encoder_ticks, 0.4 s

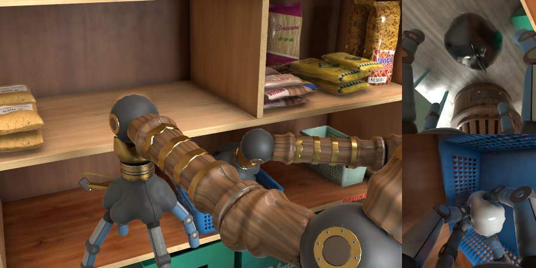R joints -36 1 22 91 -46 -72 -65, 669 -287 97, 48 -58 -66, 23 81 -54, 33, tips 0 -8 177, 48 0 177, -1 44 177, -7 4 178. L joints 42 36 -72 89 35 -100 172, 675 195 161, 0 0 -100, 76 -65 0, 195, tips 0 110 179, 110 0 179, 0 -110 179, -110 0 179. Torso joints 156. Camera 335 800 691, 32 -87 -37, -94 -34 0
1635,2063,2301,3079,1525,1230,1312,33,0,-8,177,48,0,177,-1,44,177,-7,4,178,2527,2462,1233,3062,2444,913,4007,195,0,110,179,110,0,179,0,-110,179,-110,0,179,156

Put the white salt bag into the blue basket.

1660,2088,2316,3017,1558,1270,1297,18,0,3,171,34,0,173,0,30,172,12,0,166,2527,2462,1233,3062,2444,913,4007,195,0,110,179,110,0,179,0,-110,179,-110,0,179,156
